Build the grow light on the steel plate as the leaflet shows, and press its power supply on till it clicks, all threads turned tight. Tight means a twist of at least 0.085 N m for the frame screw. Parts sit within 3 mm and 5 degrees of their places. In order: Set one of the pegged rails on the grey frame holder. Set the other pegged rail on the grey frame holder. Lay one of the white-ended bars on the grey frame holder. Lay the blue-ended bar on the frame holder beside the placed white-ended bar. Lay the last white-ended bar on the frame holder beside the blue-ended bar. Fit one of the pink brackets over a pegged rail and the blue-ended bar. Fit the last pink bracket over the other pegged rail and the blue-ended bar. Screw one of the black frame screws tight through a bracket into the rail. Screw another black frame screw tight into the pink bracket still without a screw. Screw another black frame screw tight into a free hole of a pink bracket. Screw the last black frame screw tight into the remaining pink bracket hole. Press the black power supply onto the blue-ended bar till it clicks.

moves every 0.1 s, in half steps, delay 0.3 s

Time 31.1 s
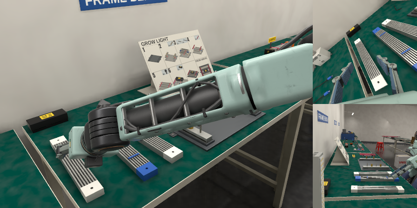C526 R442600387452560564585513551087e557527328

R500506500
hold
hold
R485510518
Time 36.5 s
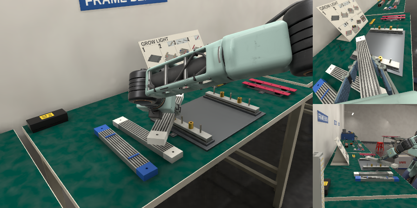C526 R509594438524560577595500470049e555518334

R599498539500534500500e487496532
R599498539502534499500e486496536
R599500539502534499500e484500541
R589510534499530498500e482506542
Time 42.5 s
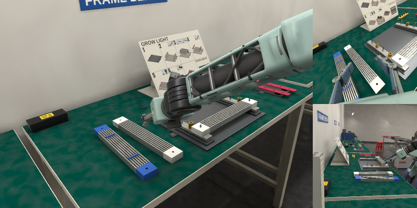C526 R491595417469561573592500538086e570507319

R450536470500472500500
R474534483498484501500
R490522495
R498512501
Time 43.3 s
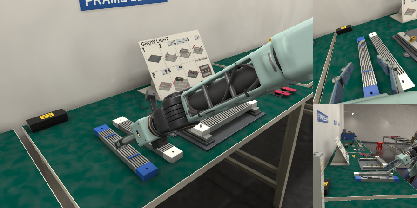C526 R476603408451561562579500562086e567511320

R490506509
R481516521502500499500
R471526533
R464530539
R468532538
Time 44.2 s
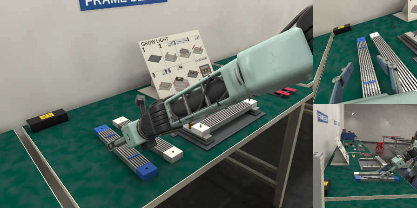C526 R467612418452561563579499562086e558519329

R494516508
R497510503
R499504503
hold
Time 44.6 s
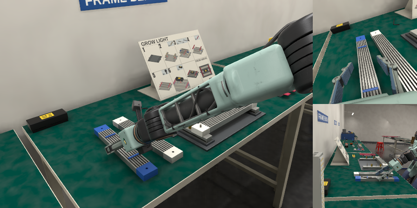C526 R465617421451561563579499562086e555524332

R500498500500500500460
R500500500500500500460
R500500500500500500460
R500500500500500500464
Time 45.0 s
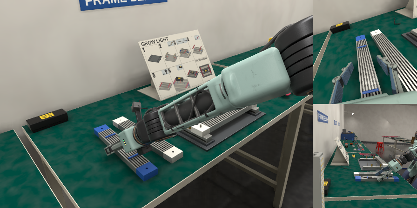C526 R465617421451561563579499562080e555524332

hold
hold
hold
hold
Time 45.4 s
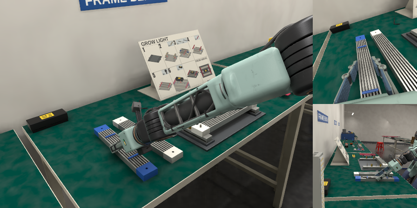C526 R465617421452561563579499562050e555524332

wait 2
R499480498
R499456498
R503426501
R508410506500504500500e519436500
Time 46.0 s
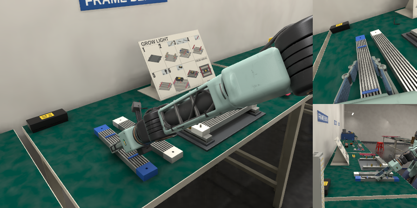C526 R465616421451561563579499562049e555523332

R525412517500514500500e522442497
R543428530501524502500e518458496
R558458542503532501500
R563484545502536499500
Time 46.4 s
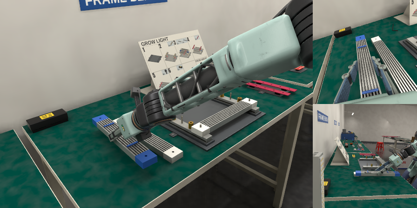C526 R467599422454561564581500558049e559510333

R564498542502538499500
R565498544500536500500
R565500544500536500500
R565500546502538499500
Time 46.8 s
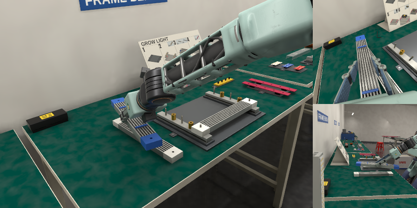C526 R480594432473561574594500535049e560509332

R562498543502536499500e485520513
R564498542500536500500e485518518
R565498544500536500500
R565498544500536500500
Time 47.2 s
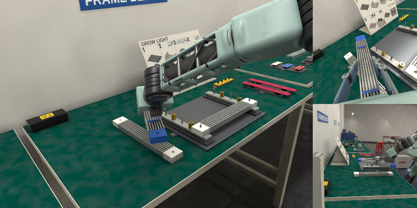C526 R493594441492561579599500511049e557512335

R564498542500536500500
R564498542500536500500
R564500542500536500500e481516538
R564500542502536499500
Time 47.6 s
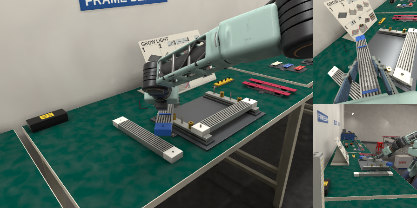C526 R509594452516561577598500479049e553514341

R562498543502534499500
R562498543500534500500
R564498542500536500500
R564500540499536498500e482522561
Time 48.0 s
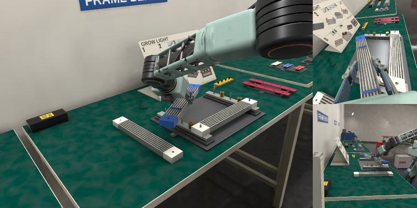C526 R522594462537561570589500454049e548517351

R561510539500534500500
R554520537502530499500
R538524526502522499500
R518524511500510500500
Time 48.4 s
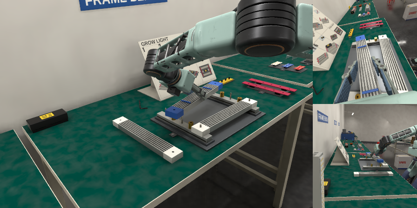C526 R535594470553561559575499434049e545520364

R507514502
hold
R500498500500500500500
hold
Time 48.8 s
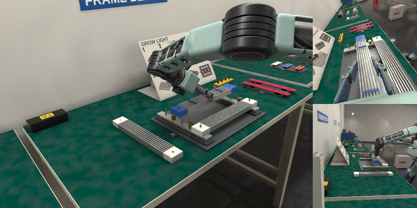C526 R542600475560561551565500424049e543524371

R500500500
R506502504
R511504509
R511510507
R504516501
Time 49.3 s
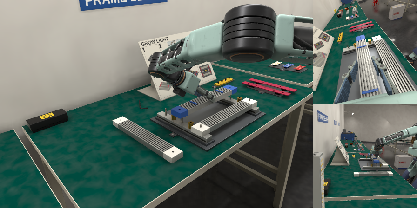C526 R542600476560561551565500424049e543524371

R499512498502500499500
hold
hold
hold
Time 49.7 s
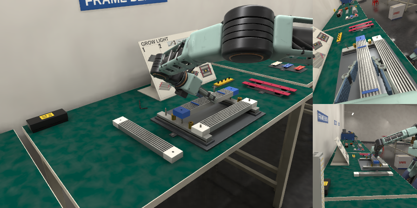C526 R544603477560562551565500424049e543525372

R500512500
R500526500
R500534500
R497540499
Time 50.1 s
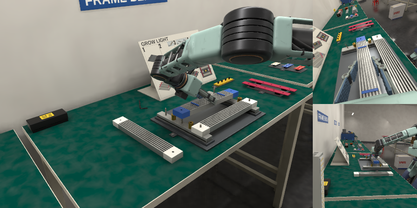C526 R544604477560562551565500424049e543526372

R497534497e496526501
R497534497
hold
hold
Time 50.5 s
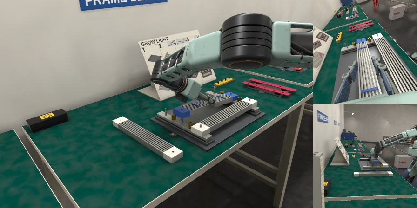C526 R544606477561559553565501424050e542530372

R497526499
R497516499
R497502499
R497486499
R497470499
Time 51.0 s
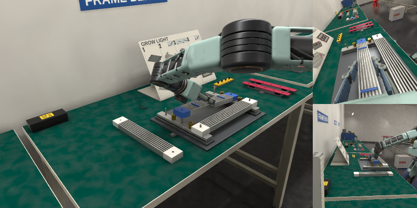C526 R544606477561558553565501424049e543530371

R497458497
R494460496
R497474499
R503488501
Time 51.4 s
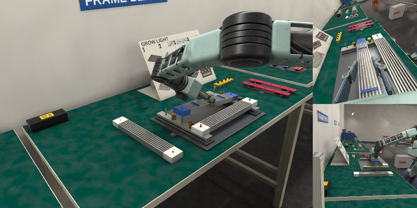C526 R544603477560562551565501424049e543524371

R503498501
R500502500
hold
hold
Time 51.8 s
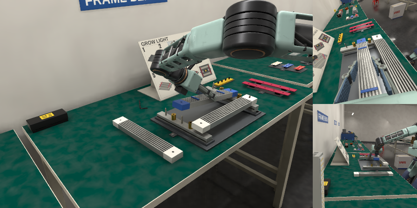C526 R543599477559562551565501424049e544523371

hold
R504498499501500496500
R506500498500500494500
R506502500502500493500
R504500499502498493500
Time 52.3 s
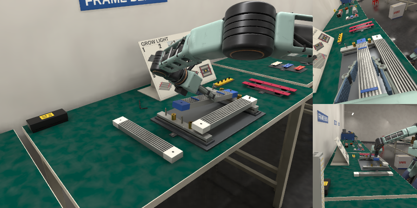C526 R544600477560562551565500424049e544523371

R502498499502498493500
R501496497
hold
R499496498501500496500
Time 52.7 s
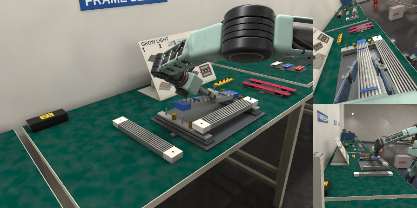C526 R544601477561560552565499424049e543525371

hold
hold
hold
hold
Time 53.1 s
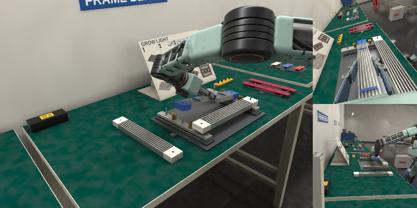C526 R544601477561560552565499424049e543525371

R501494497
hold
hold
R501496497
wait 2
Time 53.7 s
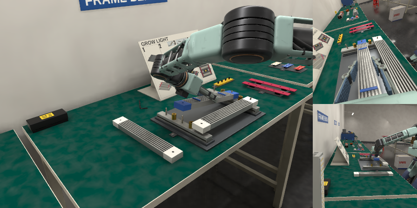C526 R545601477561560552565499424049e543525371

R500500500500502494500
R500506500502502493500
R501508497504500492500
R501508497504500494500
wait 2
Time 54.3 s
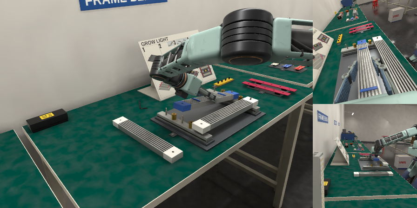C526 R544602477563558553565499424049e543527371

R502498499
hold
Re499506498
R499502498
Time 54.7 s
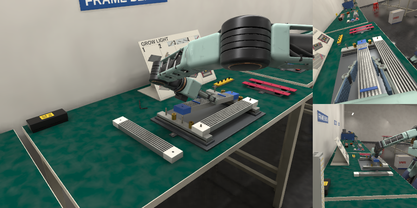C526 R544603477563557553565498424049e543529371

R499504498504502499500
R501506497
R501504497503500497500
hold
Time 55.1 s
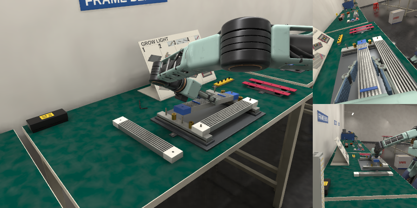C526 R544604477563556554565499424049e543530371

hold
R502500499502502499500
R502500499
hold
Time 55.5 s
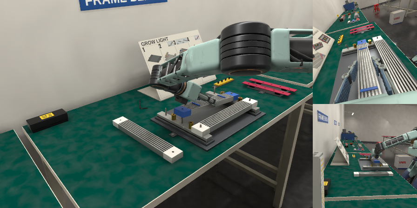C526 R544605476563555555566499425049e542531370

hold
R502500499
R500504500501502497500
R500506500503502495500
R499506498503500495500
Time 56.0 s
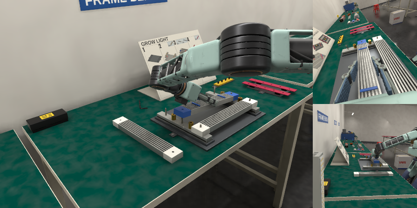C526 R544605476563554555566500424049e542532370

R499506498503500497500
R500506500503502497500
R500508500
hold
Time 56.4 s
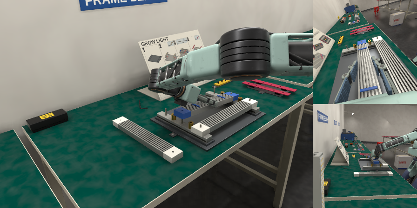C526 R544606476565552556566500425049e542534370

hold
R500504500
R498502501501502497500
R497502499
hold
R497504499501500497500
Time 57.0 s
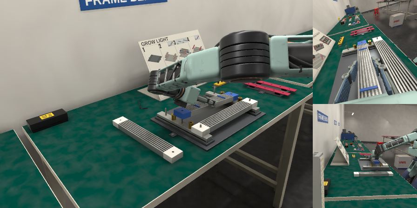C526 R544606476565551556565500424049e542535370

hold
R498504501501502497500
hold
hold
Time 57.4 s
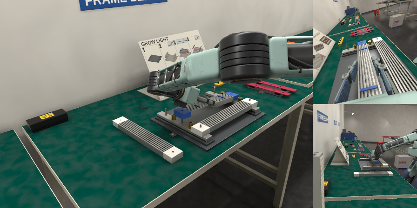C526 R544606476566549557565499424049e542537370

R500502500502500499500
R501506502
R501508502
R500508500e500508500
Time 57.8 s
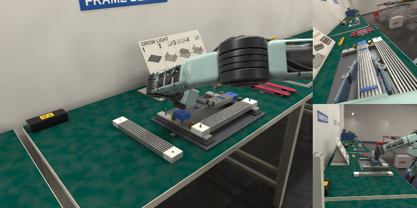C526 R543607476567548557565499424049e542538370

R500510500500502500500e500508500
R500512500500502500500e501504502
R501510502
R501508502
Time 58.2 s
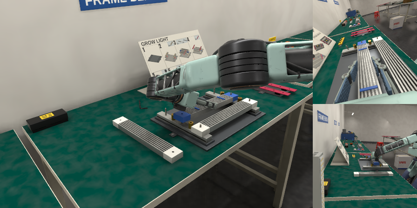C526 R543609476567547558565499424049e542540370

R501506502
hold
hold
R501506502499500504521
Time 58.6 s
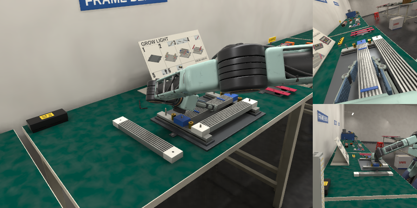C526 R543610476568546558565500424049e542541371

Re501502496
hold
R500500500498500501500
hold
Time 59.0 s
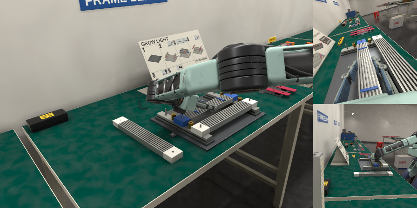C526 R543611476567547558565501424061e542542370

hold
R499488498
R499466498
R500452500
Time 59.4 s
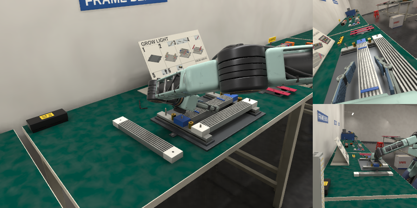C526 R544611476567548557565500424070e542541370

R500448500
R500462500
R500480500
hold
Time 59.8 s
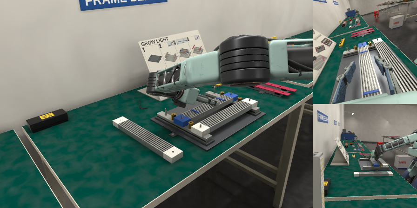C526 R543602476566548557565501424070e542535369

hold
hold
hold
hold
R501502502
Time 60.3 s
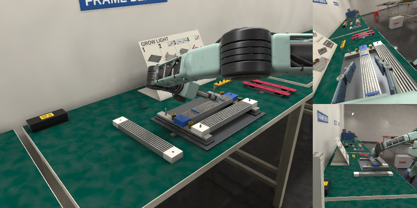C526 R543600476567548557565501424070e542533369

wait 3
Re499494504
Re502468518
Re504448532
Re507444540
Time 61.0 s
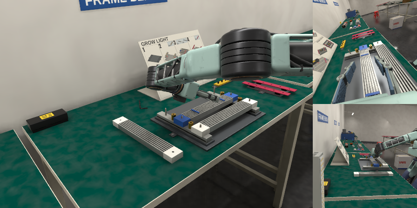C526 R544600476567548557565501424070e542533369

R497498499e509448541
Re510452545
Re513456546
Re515460552
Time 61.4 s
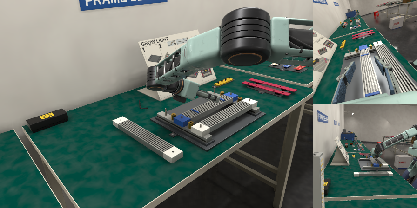C526 R544600476567548557565501424070e544522377

Re517464553
R500498500e520464556
R500498500e520472556
R500500500499500498500e522478554
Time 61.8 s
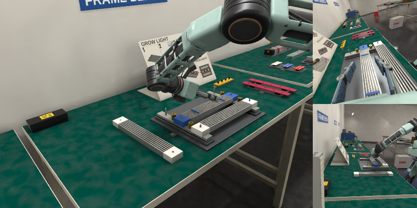C526 R543600476567548557565501424070e547513388

R498500501e520484550
R498500501500500500500e513490527
R500500500
hold
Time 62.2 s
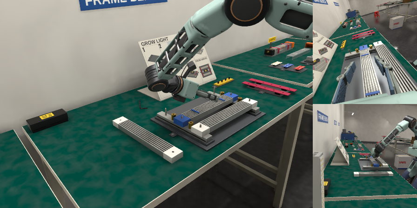C526 R543600476567548557565500424070e551508400

hold
R484486484499484503516
R469472468497468503500
R452474450497454503500
